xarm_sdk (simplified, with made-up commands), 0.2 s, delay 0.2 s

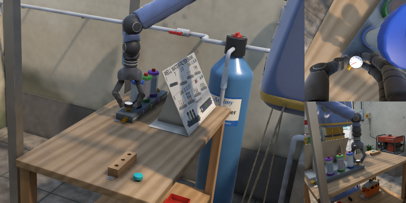R 800 -274 77, 0 -1 -100, -83 -55 1, 35, tips 0 -29 176, 15 28 178, -15 28 178. Base. Camera -21 1427 798, 36 -87 -35, -91 -41 8
arm.set_servo_cartesian([800.5, -274.2, 77.2, 179.6, -0.3, -56.6])
arm.set_gripper_position(195)
arm.move_thumb(0.0, -29.3, 176.1)
arm.move_index(15.2, 28.0, 178.1)
arm.move_middle(-15.2, 28.3, 177.7)
base.move(0.0, 0.0, 0.0)

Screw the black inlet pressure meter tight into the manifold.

arm.set_servo_cartesian([801.2, -274.3, 77.2, 179.6, -0.1, -50.6])
arm.set_gripper_position(166)
arm.move_thumb(0.0, -25.4, 176.6)
arm.move_index(15.2, 25.0, 177.8)
arm.move_middle(-15.2, 26.6, 177.5)
